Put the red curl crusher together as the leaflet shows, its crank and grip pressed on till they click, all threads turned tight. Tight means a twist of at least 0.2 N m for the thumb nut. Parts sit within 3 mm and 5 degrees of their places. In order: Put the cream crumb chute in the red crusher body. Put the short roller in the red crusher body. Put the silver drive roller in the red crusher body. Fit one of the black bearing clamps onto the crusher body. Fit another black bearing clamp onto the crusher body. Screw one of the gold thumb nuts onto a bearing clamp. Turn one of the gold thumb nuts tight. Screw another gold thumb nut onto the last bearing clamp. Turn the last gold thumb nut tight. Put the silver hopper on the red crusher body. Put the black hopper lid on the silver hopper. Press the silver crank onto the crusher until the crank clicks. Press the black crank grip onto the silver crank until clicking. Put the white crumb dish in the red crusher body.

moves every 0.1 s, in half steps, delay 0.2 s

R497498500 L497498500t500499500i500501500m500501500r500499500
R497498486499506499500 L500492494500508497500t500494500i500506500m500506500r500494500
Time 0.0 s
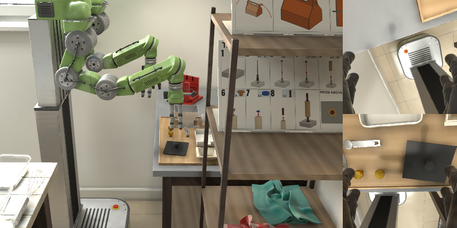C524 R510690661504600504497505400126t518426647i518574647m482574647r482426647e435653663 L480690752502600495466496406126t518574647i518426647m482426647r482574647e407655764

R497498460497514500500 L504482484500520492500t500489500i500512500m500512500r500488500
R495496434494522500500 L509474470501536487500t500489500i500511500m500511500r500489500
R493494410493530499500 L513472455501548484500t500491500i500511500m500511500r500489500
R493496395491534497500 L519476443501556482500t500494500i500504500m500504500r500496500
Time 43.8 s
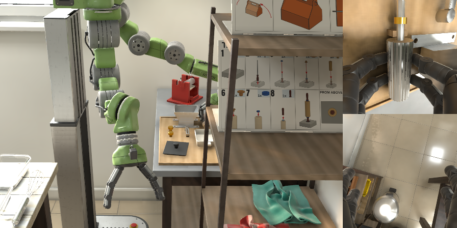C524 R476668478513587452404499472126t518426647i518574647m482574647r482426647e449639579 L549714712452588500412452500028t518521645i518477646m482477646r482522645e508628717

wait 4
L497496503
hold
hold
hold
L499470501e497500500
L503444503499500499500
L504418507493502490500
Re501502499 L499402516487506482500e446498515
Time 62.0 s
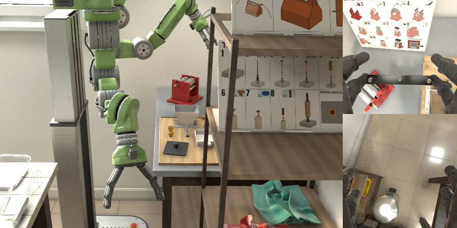C524 R476668478513587452404499472126t518426647i518574647m482574647r482426647e450639579 L551622756553582521514516402089t518553647i518447647m482445646r482555646e467627729

L426502585499470504500m500525500r500475500
L426506585499470504500
L429522582497470503500
L432540576497470503500m500526500r500474500
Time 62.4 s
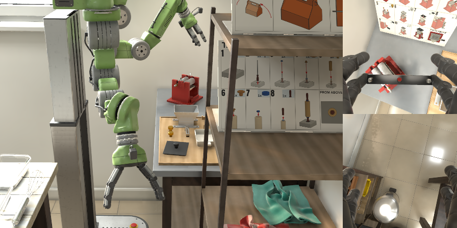C524 R476668478513587452404499472126t518426647i518574647m482574647r482426647e450639579 L536622774546583530532516407089t518553647i518447647m482445646r482555646e463629733

L444566563496470501500
L458586546496470499500m500527500r500473500
L476602527494466494500
L489608511493464493500
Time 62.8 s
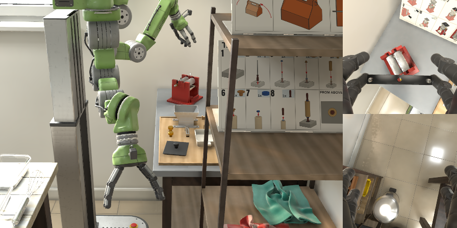C524 R476668478513587452404499472126t518426647i518574647m482574647r482426647e450639579 L524632788538585536551513415089t518553647i518447647m482445646r482555646e457637733

L496610504493464493500m500528499r500472499
L499606501494464492500
L497596500494466492500
L497584500496470493500m500529499r500471499
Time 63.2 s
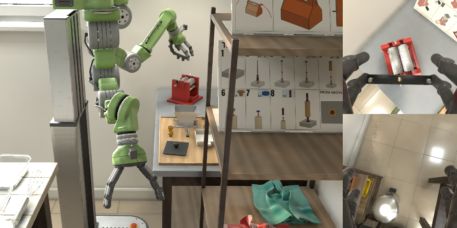C524 R476668478513587452404499472126t518426647i518574647m482574647r482426647e450639579 L522655791533585541571506430089t518553647i518447647m482445646r482555646e450647728

L499562501497478494500
L499544501499486496500
L499522501500494497500m500530499r500470499
L497508500r500470498
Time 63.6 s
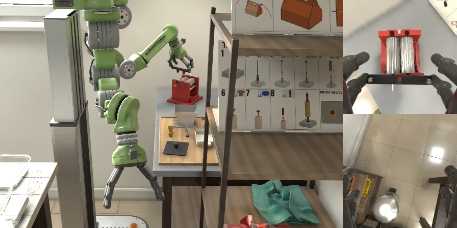C524 R476668478513587452404499472126t518426647i518574647m482574647r482426647e450639579 L522670791528585544583501445089t518553647i518447647m482445646r482555646e447652725

Lm500531498r500469498
L499498501
hold
L500502503497500503500m500532498
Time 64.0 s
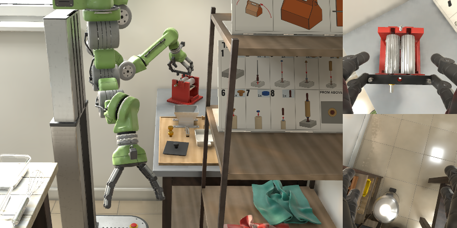C524 R476668478513587452404499472126t518426647i518574647m482574647r482426647e450639579 L522672791528585545584501446089t518553647i518447647m482445646r482555646e446652725

L500506503493500507500r500468498
L500508503492502511500
L500508503493502510500m500533498
L500510503496502507500r500467498
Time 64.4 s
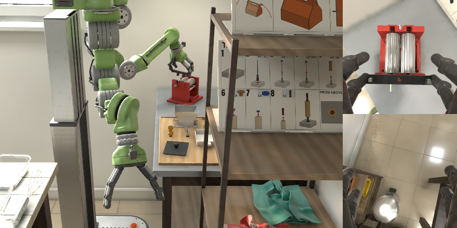C524 R476668478513587452404499472126t518426647i518574647m482574647r482426647e450639579 L522673791524587542584503446089t518553647i518447647m482445646r482555646e449651726

L499518501497500503500m500533497r500467497
L499526501m500534497
L499528501r500466497
L497528500
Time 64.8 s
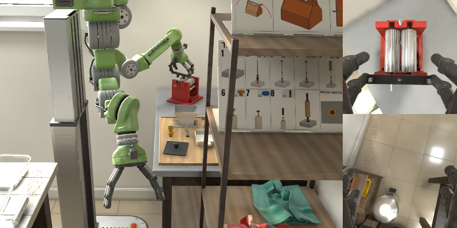C524 R476668478513587452404499472126t518426647i518574647m482574647r482426647e450639579 L522677791522589540584504446089t518553647i518447647m482445646r482555646e450651727

L496526501m500535497
L497524503r500465497
L496526501
L499520501r500475498
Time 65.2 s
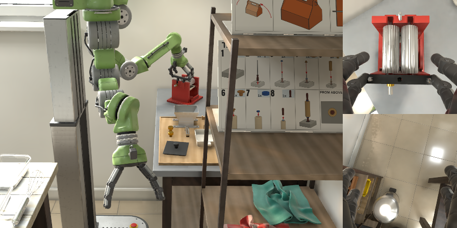C524 R476668478513587452404499472126t518426647i518574647m482574647r482426647e450639579 L522682791522589540584504446089t518553647i518447647m482450647r482549647e448653726

L497516503m500490502r500497500
Lm500474503r500509503
Lm500470502r500517504
Lm500466501r500523504
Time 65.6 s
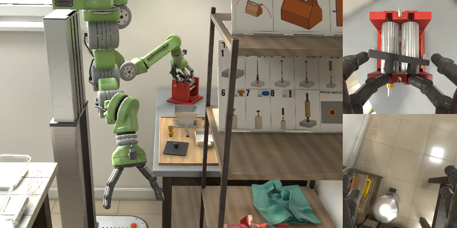C524 R476669478513587452404499472126t518426647i518574647m482574647r482426647e450639579 L523683790522589540584503445090t518553647i518447647m482474645r482522643e448653726

L494510503m500464500r500528503
L497498503m500471498r500532502
L500484500m500494499r500535501
L504470499m500507501r500536499
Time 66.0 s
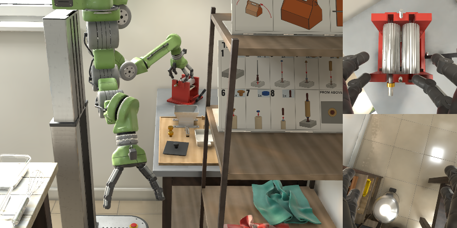C524 R475668478513587452404499472126t518426647i518574647m482574647r482426647e450639579 L521682791522589540584504446090t518553647i518447647m482438646r482531646e448653726

L503462500m500511501r500512498
L499462501m500508501r500496500
L496468501r500491501
L496480501r500493501
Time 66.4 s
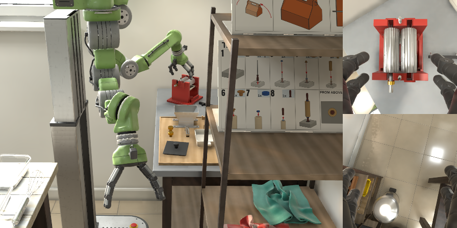C524 R476669478513587452404499472126t518426647i518574647m482574647r482426647e450639579 L523676791522589540584504445089t518553647i518447647m482445646r482560646e450651727

L497492503
Lr500498500
hold
hold
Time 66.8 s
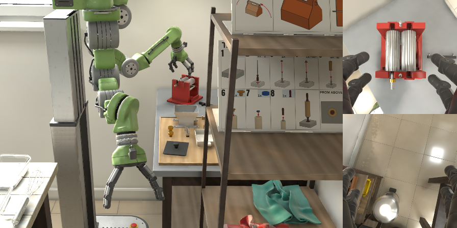C524 R476668478513587452404499472126t518426647i518574647m482574647r482426647e450639579 L522673791522589540584504445089t518553647i518447647m482447647r482554647e450650727

hold
hold
L496502501
hold
hold
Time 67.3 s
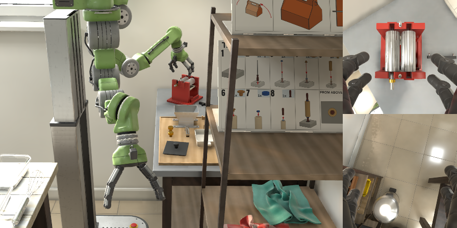C524 R476669478513587452404499472126t518426647i518574647m482574647r482426647e450639579 L522673791522589540584504445089t518553647i518447647m482447647r482553647e450650727

hold
L504502493500512506500t500506500i500494500m500494500r500506500
L510506481499526513500t500509500i500491500m500492500r500508500
L517508471499540516500t500507500r500507500
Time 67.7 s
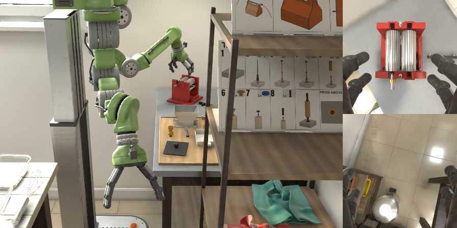C524 R476668478513587452404499472126t518426647i518574647m482574647r482426647e450639579 L522674790522589539582505443092t518554647i518446647m482446647r482554647e450650727

L519510466499550518500
L522512460499556518500
L522512457500560517500
L522514457500562517500
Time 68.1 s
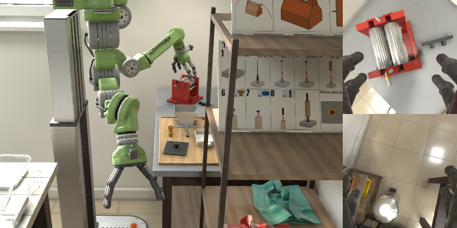C524 R476668478513587452404499472126t518426647i518574647m482574647r482426647e450639579 L527676783522592532558514420106t518561647i518439647m482439647r482561647e452649728

L522514457502562516500
Re500498500 L522514457502562513500e508510500
L522514457502560510500
L523514456502560510500
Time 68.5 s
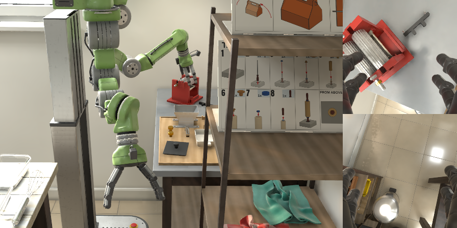C524 R476668478513587452404499472126t518426647i518574647m482574647r482426647e450639579 L532679773523594524516520403107t518561647i518439647m482439647r482561647e453650727

L523514456502562510500
L523514456502562510500
L523512456500562508500
L523514456500562508500
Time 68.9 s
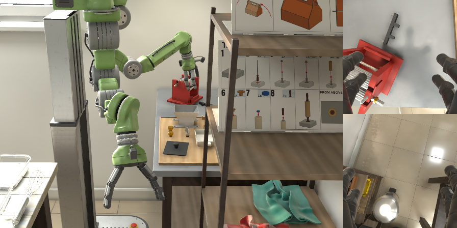C524 R476668478513587452404499472126t518426647i518574647m482574647r482426647e450639579 L537682763525596515471522407107t518561647i518439647m482439647r482561647e455651727

L525514457500562508500
L523514459499562510500
L523512459496562510500
L525512457493562510500
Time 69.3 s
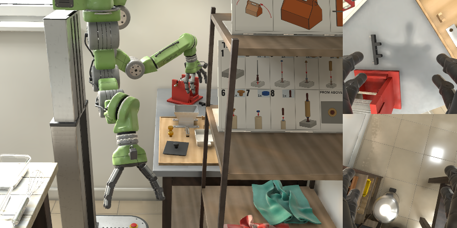C524 R476668478513587452404499472126t518426647i518574647m482574647r482426647e450639579 L542685753522597505433519429107t518561647i518439647m482439647r482561647e460651727

Re500498500 L523512459492560511500e544494509
L523512459489560511500
L523512461486560512500
L523512461483560512500
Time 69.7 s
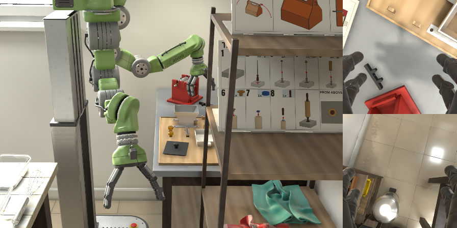C524 R476669478513587452404499472126t518426647i518574647m482574647r482426647e450638579 L547688744513599492407509464107t518561647i518439647m482439647r482561647e468649729

L523512461480558512500
L522512463479556510500
L523510464475556509500
L523510464473556507500
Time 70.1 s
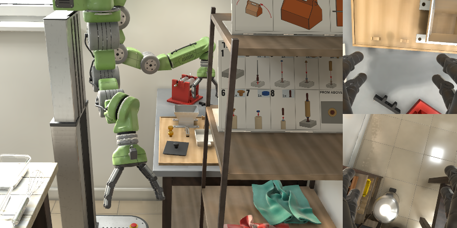C524 R476668478513587452404499472126t518426647i518574647m482574647r482426647e449638579 L552690735498597477400499505107t518561647i518439647m482439647r482561647e480644731

L522510466472554506500
L518510470473546505500
L514508477476536505500
L508504486483526503500
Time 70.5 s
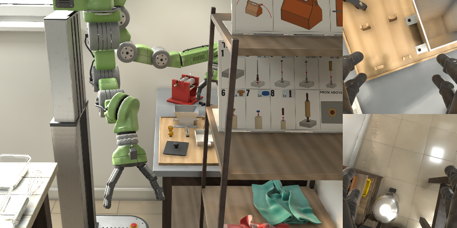C524 R476668478513587452404499472126t518426647i518574647m482574647r482426647e449638579 L556693727480591463409498542107t518561647i518439647m482439647r482561647e493637733

L503502491489516500500
L500500494
hold
L497498503500500500500
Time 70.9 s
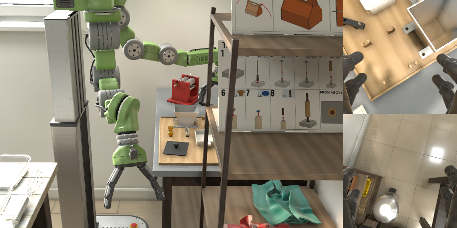C524 R476668478513587452404499472126t518426647i518574647m482574647r482426647e449638579 L557693724473587458416501554107t518561647i518439647m482439647r482561647e499635734

hold
hold
L499500501 B500501500
B500507500
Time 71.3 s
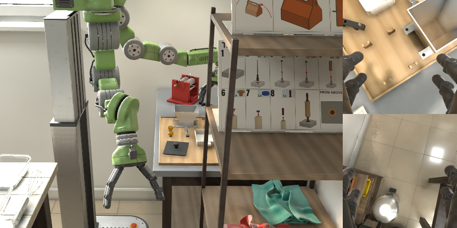C524 R476668478513587452404499472126t518426647i518574647m482574647r482426647e449638579 L557693724473587458416501554107t518561647i518439647m482439647r482561647e499634734

B500518500
B500532500
B499545499
B499555499
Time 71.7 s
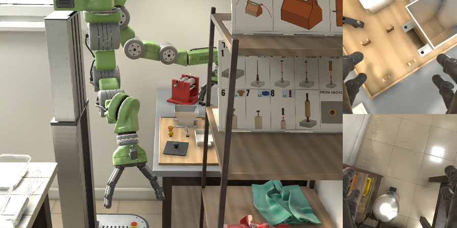C524 R476670483513587452404499472126t518426647i518574647m482574647r482426647e449638586 L558693729473587458416500554107t518561647i518439647m482439647r482561647e499635741

B499561500
B500563500
B499562499
B499558499
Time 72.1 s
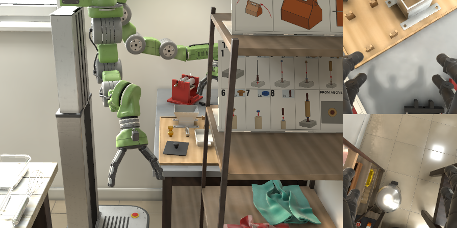C524 R476668510513586451404499472126t518426647i518574647m482574647r482426647e449638610 L558694756473586457416501554107t518561647i518439647m482439647r482561647e499634765

B499550500
B500540500
B500528499
B500515500
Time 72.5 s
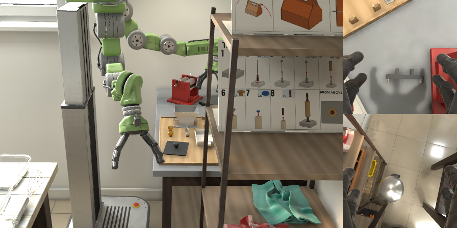C524 R475668531513586451404499473126t518426647i518574647m482574647r482426647e449638631 L558694776473586457416501554107t518561647i518439647m482439647r482561647e499634785

hold
hold
hold
hold
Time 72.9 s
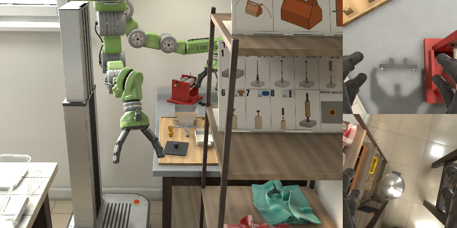C524 R476668534513587451404499473126t518426647i518574647m482574647r482426647e450638634 L558694780473586458416501554107t518561647i518439647m482439647r482561647e499634789

hold
hold
L496522504
L496546499
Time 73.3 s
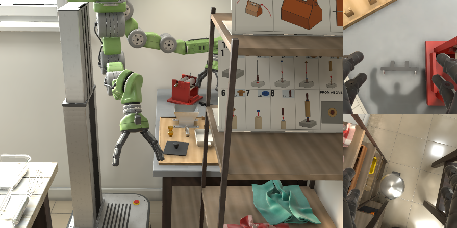C524 R475668533513587452404499473126t518426647i518574647m482574647r482426647e449638635 L558693779473587458416501555107t518561647i518439647m482439647r482561647e499635789

L496566493
L497572494
L494570494
L491560494
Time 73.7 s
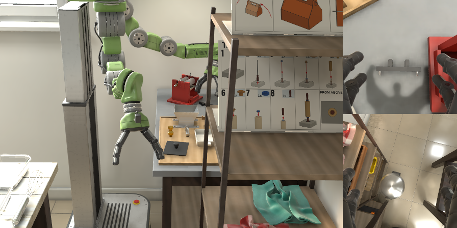C524 R475669533513587452404499473126t518426647i518574647m482574647r482426647e449638635 L557706778472586458416500555107t518561647i518439647m482439647r482561647e500640789

L491546494
L491534494
L494520497
L496508499
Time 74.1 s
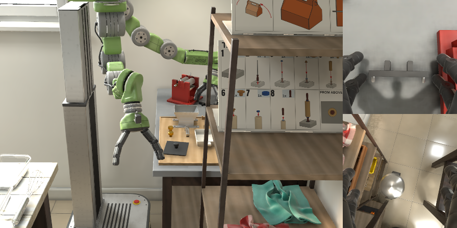C524 R475668533513587452404499473126t518426647i518574647m482574647r482426647e449638635 L556716777473586457416500555107t518561647i518439647m482439647r482561647e500643788

Lt500494500i500505500m500505500r500494500
hold
Li500505500
Li500505500m500507501r500492501
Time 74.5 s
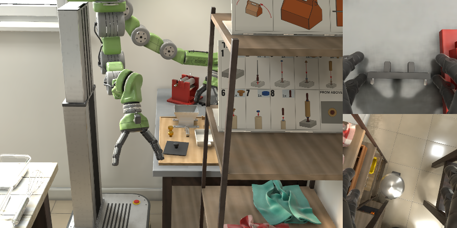C524 R475669533513587452404499473126t518426647i518574647m482574647r482426647e449638635 L556716777473587458416500555099t518557647i518442647m482439646r482561646e500643788

hold
Lt500499500m500507501r500492501
Lt500498500
hold
Lt500500501i500505500m500507501r500492502
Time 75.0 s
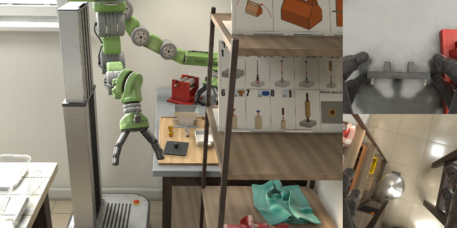C524 R475669533513587452404499473126t518426647i518574647m482574647r482426647e449638635 L556716777473587458416500555091t518554647i518447647m482441646r482560645e500643788

Lt500494500i500514500m500516501r500482502
Lt500486500i500524499m500527501r500471501
Lt500481499i500526497m500533499r500464499
Lt500506500i500487500m500501501r500495501
Lm500498500
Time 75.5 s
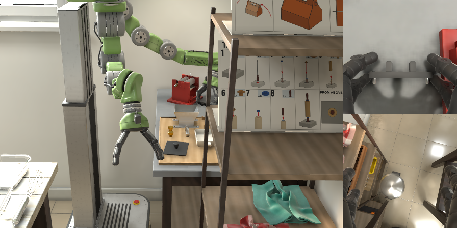C524 R475668533513587452404499473126t518426647i518574647m482574647r482426647e450638635 L557716777473587458416501555055t518540647i518469646m482449647r482555646e500643788

Lm500490499
Lt500504499m500490499r500506500
Lm500494499r500507500
Lm500499500r500508501
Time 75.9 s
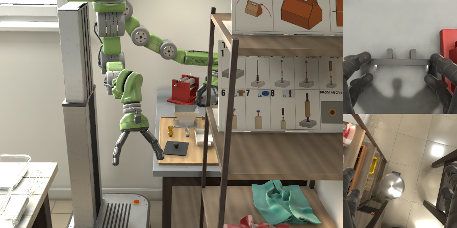C524 R475669533513587452404499473126t518426647i518574647m482574647r482426647e450638635 L557716777473587459416500555089t518553647i518448647m482447646r482548646e500643788

L492506503i500499500r500509500
L493498507t500506500i500493500m500496500r500516500
L494490509499500499500t500508500i500492500m500494500r500520499
L496482504m500494500r500516498
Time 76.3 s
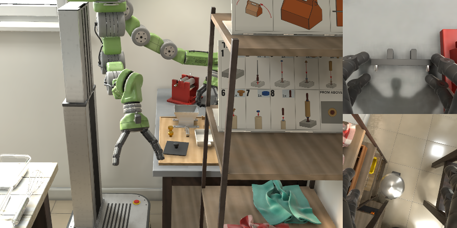C524 R475669533513587452404499473126t518426647i518574647m482574647r482426647e449638635 L557716777473587459416500555093t518555646i518446647m482445646r482555647e500643788

L493482496r500504499
L484486485499498501500m500499500
L480492478i500499500
L480500478r500501500
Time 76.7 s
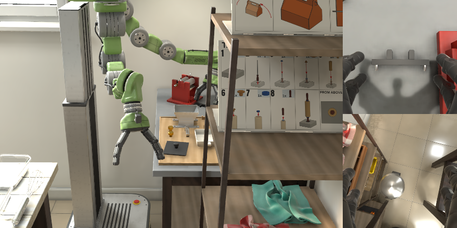C524 R476668533513587452404499473126t518426647i518574647m482574647r482426647e449638635 L556713776474587458416500554105t518561646i518440647m482439646r482564646e498644788

L486508483r500499500
L491514492
L496514499
L497512503r500501500
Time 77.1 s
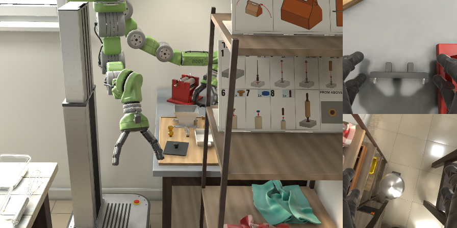C524 R475668533513587452404499473126t518426647i518574647m482574647r482426647e449638635 L553714772473587458416500554106t518561646i518439647m482439646r482561647e495646786

L497508503
hold
hold
Lr500503499
